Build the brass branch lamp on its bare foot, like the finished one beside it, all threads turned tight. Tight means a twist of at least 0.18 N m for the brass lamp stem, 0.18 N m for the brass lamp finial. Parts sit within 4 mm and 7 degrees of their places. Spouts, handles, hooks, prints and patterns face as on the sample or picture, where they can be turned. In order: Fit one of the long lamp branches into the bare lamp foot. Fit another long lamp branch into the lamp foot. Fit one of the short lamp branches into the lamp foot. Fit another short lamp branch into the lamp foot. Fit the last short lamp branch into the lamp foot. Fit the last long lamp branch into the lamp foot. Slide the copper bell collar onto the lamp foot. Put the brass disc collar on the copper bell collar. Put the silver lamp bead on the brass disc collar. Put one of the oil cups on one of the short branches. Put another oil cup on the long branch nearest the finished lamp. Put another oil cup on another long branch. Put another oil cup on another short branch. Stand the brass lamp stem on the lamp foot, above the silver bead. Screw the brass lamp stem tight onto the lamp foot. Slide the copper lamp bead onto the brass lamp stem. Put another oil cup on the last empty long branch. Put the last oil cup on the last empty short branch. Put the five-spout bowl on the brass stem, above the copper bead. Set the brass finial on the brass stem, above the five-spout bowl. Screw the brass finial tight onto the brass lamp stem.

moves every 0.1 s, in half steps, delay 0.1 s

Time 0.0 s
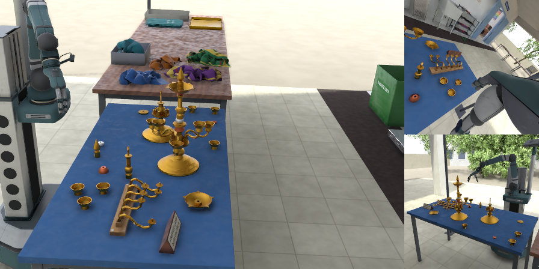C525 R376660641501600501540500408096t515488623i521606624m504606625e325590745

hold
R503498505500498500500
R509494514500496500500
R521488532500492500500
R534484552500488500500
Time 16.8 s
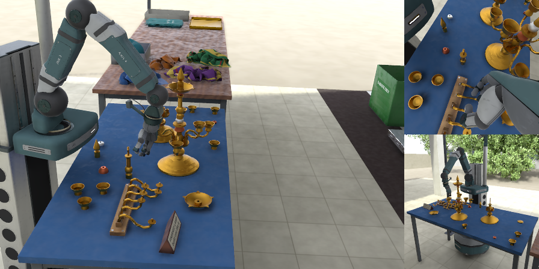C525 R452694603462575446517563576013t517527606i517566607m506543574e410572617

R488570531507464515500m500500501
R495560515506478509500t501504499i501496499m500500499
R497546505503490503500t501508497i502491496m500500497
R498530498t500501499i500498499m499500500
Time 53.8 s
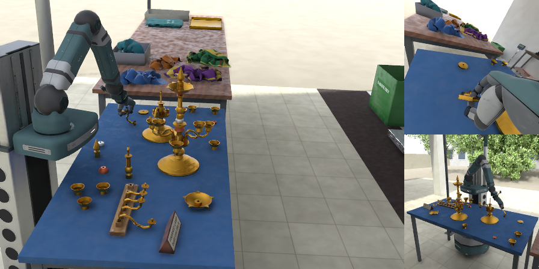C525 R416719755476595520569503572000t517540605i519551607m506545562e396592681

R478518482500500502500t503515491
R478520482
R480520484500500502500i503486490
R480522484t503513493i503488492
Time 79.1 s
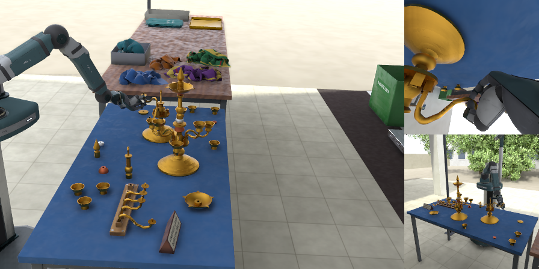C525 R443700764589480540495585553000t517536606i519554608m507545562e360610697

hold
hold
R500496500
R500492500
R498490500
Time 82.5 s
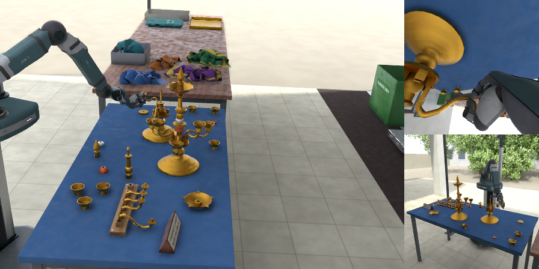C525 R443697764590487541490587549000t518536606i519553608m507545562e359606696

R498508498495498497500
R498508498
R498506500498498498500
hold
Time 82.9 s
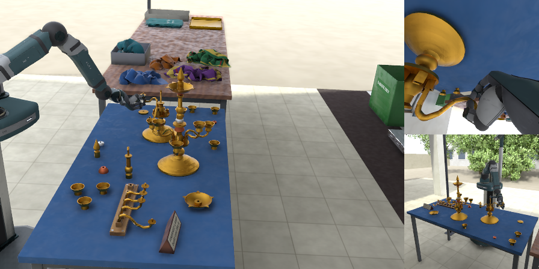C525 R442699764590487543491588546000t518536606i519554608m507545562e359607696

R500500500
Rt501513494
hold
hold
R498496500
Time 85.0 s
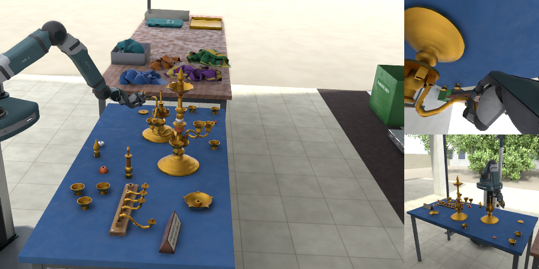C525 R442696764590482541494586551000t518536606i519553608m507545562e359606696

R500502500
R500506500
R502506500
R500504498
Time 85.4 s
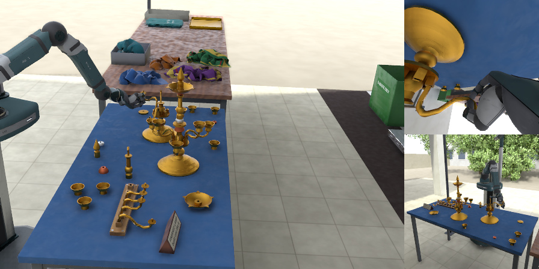C525 R442697764590482541493586551000t518536606i519553608m507545562e359607696

hold
hold
R500502500
R502502500
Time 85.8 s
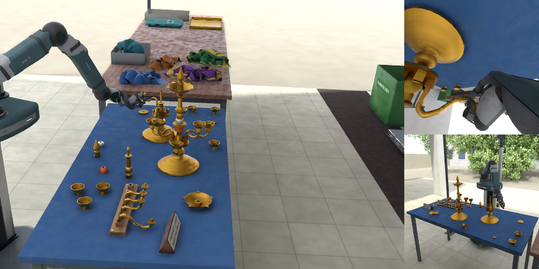C525 R442697764590482541494586551000t518536606i519553608m507545562e359607696

R502502500
hold
R500500500
R500502498
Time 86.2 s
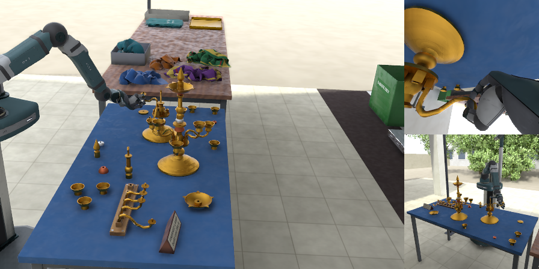C525 R443698764590482541494586551000t518536606i519553608m507545562e359608696

hold
R500502500
hold
hold
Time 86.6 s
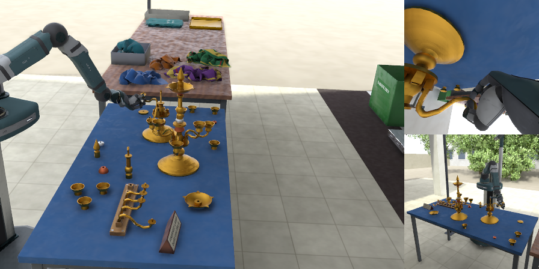C525 R442699764590482541494586551000t518536606i519553608m507545562e359608697

hold
hold
hold
R498504498497498497500
R497510497495498495500
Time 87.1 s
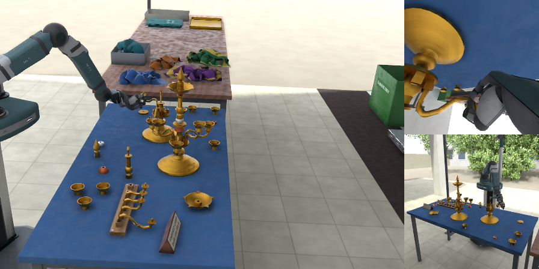C525 R442699764589482541494586551000t518536606i519553608m507545562e359608697

R497512497495498495500
R499508496495498495500
R500506498
R498506498497498497500
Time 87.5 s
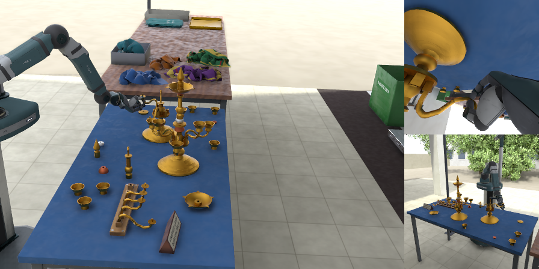C525 R442701764588480544496588548000t518536606i519554608m507545562e360610697

R498508498
R498506498498498498500
R500506498498500498500
R500506498498500498500
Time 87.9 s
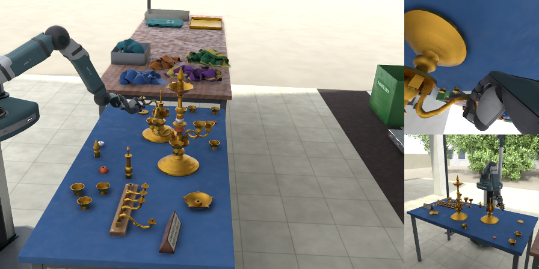C525 R442703764587480545497589546000t518537606i519554608m507545562e361611698

R498506498498500498500
R498504498500500498500
R500502500500500498500
R500498500
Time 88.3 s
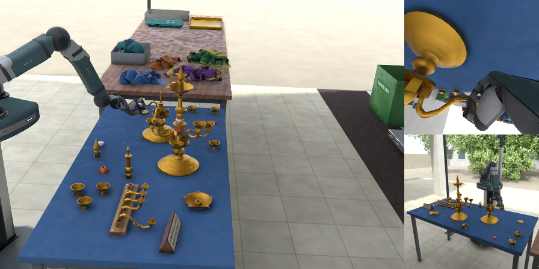C525 R441704764587479545498589545000t518537606i519554608m507545562e361612698

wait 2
Rt500511495i503486490
Rt500505498i501493496
Rt500499500i500501500
Rt500497500i500503500
Rt500495500i499504499
Rt500492500i499510499m500499504
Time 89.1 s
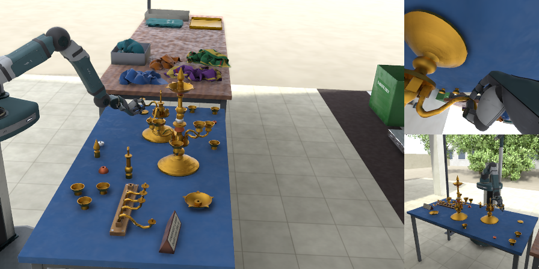C525 R441704764586479546498589545000t518536606i519556608m507545562e361613698

Rt500495500i499510499m500498507
Ri499509499m500499509
Ri500503500
Ri500499500m499500505
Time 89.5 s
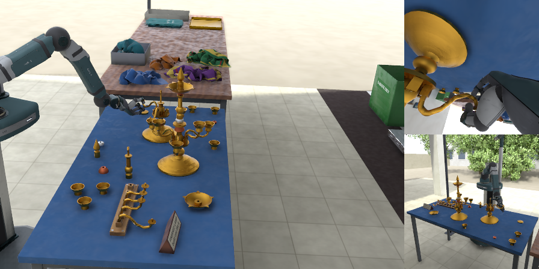C525 R442704764586479546498589545011t518529606i517566607m507543569e361612698

Ri500497501
hold
hold
R493498495500500500500m500501501
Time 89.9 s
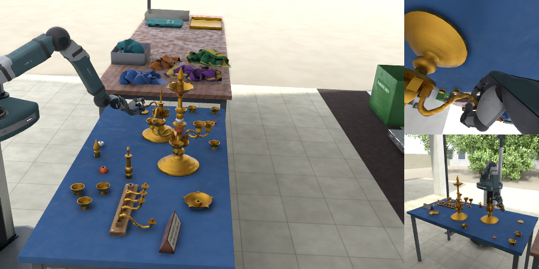C525 R441704764586479546498589545010t518529606i517565608m506543574e361612698

R484492491
R477484489
R475480487500500502500
R479468488
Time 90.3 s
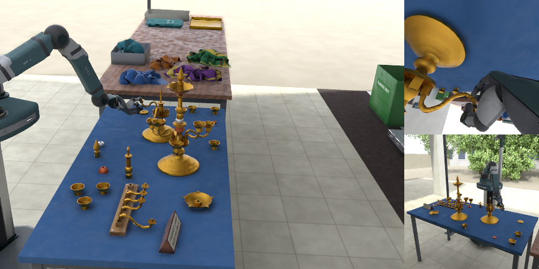C525 R438702762586479546498589545010t518529606i517565608m506544574e360610697

R486458491502500500500i500499499
R493466495
R498478498500500500500
R500488498
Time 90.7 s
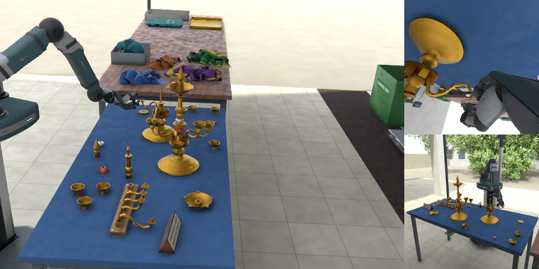C525 R435695760586479546497589546010t518529606i517565608m506544574e356603695

hold
hold
R500500500
R498498500
R492494502497498503500
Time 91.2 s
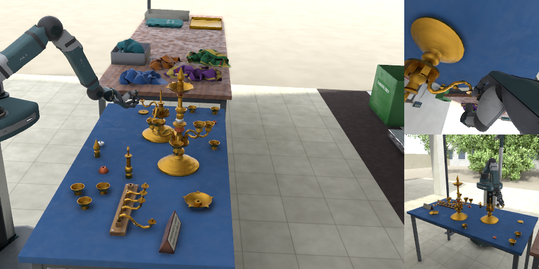C525 R435694760586479546497589546010t518529606i517565608m506544574e356601694

R482488504491496506500
R467476507485494514500
R451466511474492520500
R434458517461486529500
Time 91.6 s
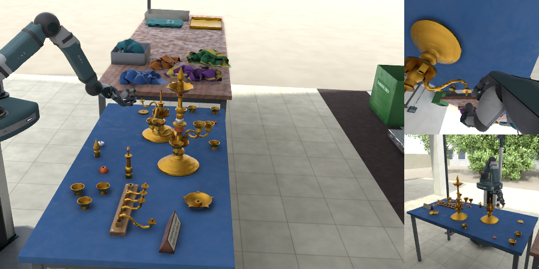C525 R431691761586487549491591539010t518529606i517565608m506544574e352596693

R420454520451482536500
R411452524442478542500
R406452527436476545500
R406458527436476543500
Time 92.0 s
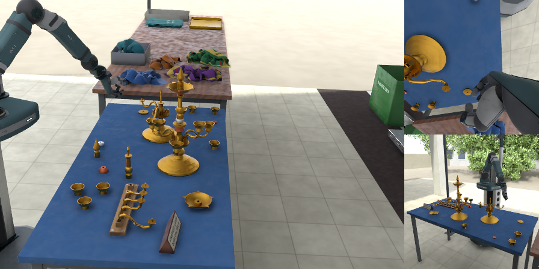C525 R414683765577527558464593503010t518529606i517565608m506544574e339583687

R412468528441478540500
R426478525452482531500
R441486521462486525500
R458492513475490516500
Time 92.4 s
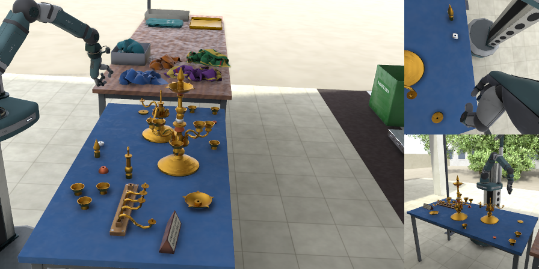C525 R394678770554570547443572459010t518529606i517565608m506544574e335585692

R474498510486494509500
R487500505493496504500
hold
hold
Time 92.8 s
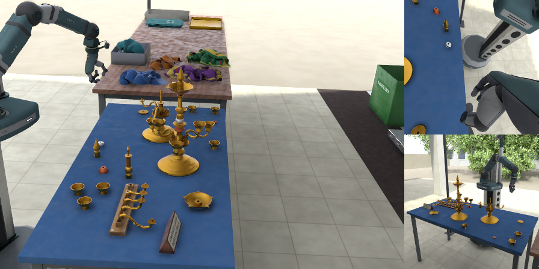C525 R387677772545580540440560447010t518529606i517565608m506544574e336589697

hold
B502500500
B510500501
B522500502
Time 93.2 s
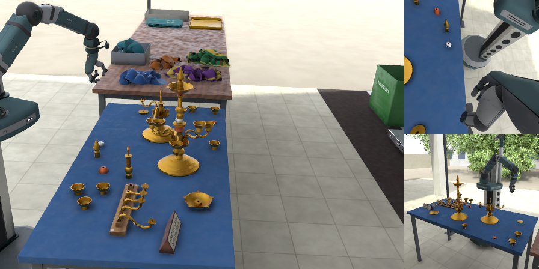C525 R388677772545580540440560447010t518529606i517565608m506544574e336589697

B534500504
B544500505
B552500506
B558500507
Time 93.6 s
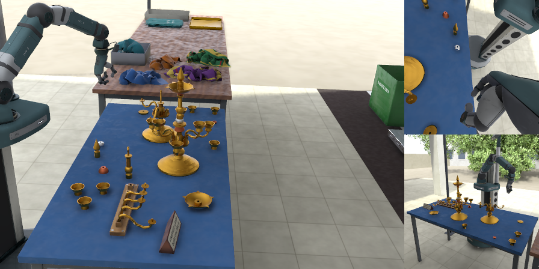C525 R402677767545580541441560447010t518529606i517565608m506544574e348589692

B562501508
B564501508
B563500505
B560500504
